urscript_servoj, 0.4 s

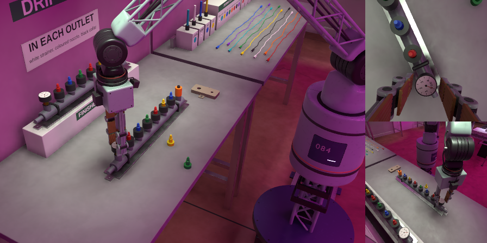R joints 45 45 87 0 48 168, 650 -613 112, 0 0 -100, 53 85 0, 54. Torso joints 132. Base. Camera 1437 -3 919, -73 -35 -59, -46 89 4
servoj([0.7799, 0.7925, 1.5173, -0.0004, 0.8329, 2.9259])
rq_move(176)
set_torso([0.132])
set_base([0.000, 0.000, 0.0000])

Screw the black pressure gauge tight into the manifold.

servoj([0.7797, 0.7426, 1.4887, -0.0003, 0.9110, 2.9262])
